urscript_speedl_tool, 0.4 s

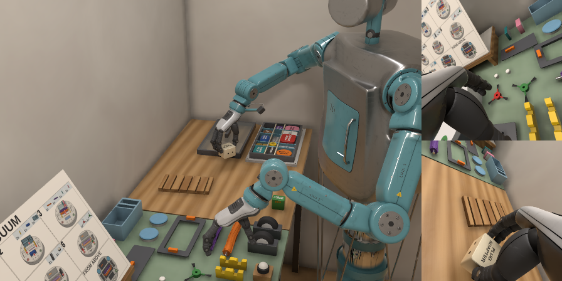R 34 794 1614, 0 100 -1, -85 0 -53, 47, tips 15 15 124, 23 76 126, 7 77 125. L 26 762 992, 0 100 0, 98 0 21, 96, tips 15 12 123, 21 -106 124, 4 -106 125. Base. Camera 1668, -1 43 90, 100 3 0

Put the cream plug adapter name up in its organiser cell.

speedl(in_tool([-0.121, -0.100, 0.001, 0.01, -0.01, 1.02]), a=5) # right
rq_move(170) # right
set_thumb([0.000, 0.000, 0.000]) # right
set_index([0.000, 0.000, 0.000]) # right
set_middle([0.000, 0.000, 0.000]) # right
speedl(in_tool([0.000, 0.000, 0.000, 0.00, 0.00, 0.00]), a=5) # left
rq_move(0) # left
set_thumb([0.000, 0.000, 0.000]) # left
set_index([0.000, 0.000, 0.000]) # left
set_middle([0.000, 0.000, 0.000]) # left
set_base([0.000, 0.000, 0.000])
